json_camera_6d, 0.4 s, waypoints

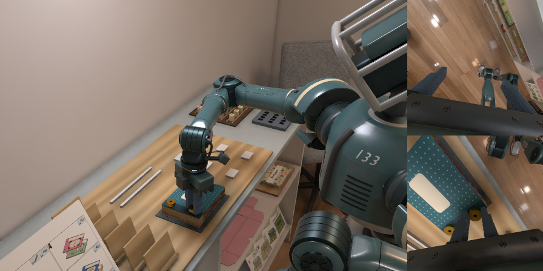R -27 190 1191, -2 87 49, 60 41 -69, 24. L 128 306 607, -2 87 49, -28 -48 83, 110. Base. Camera 827, 2 -87 -49
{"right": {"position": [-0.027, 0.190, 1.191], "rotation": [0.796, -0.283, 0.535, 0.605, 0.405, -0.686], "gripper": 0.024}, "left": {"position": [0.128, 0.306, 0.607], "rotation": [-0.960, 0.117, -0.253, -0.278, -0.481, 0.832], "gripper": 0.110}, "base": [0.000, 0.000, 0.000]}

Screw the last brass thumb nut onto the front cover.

{"right": {"position": [-0.025, 0.195, 1.194], "rotation": [0.801, -0.279, 0.529, 0.598, 0.407, -0.691], "gripper": 0.000}, "left": {"position": [0.128, 0.305, 0.607], "rotation": [-0.960, 0.116, -0.253, -0.278, -0.481, 0.831], "gripper": 0.110}, "base": [0.000, 0.000, 0.000]}
